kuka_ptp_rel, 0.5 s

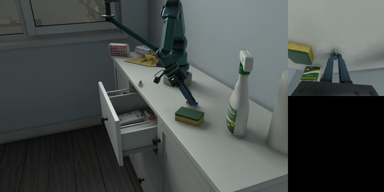R joints -7 33 117 57 44 -134, 226 141 821, -3 58 -81, -100 -6 0, 13. Camera 1092 361 1264, -80 -41 -43, -45 90 -3

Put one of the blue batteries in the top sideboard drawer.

PTP_REL {A1 23.50, A2 -8.76, A3 -1.09, A4 -12.14, A5 11.84, A6 1.13}
GRIP(0.0)
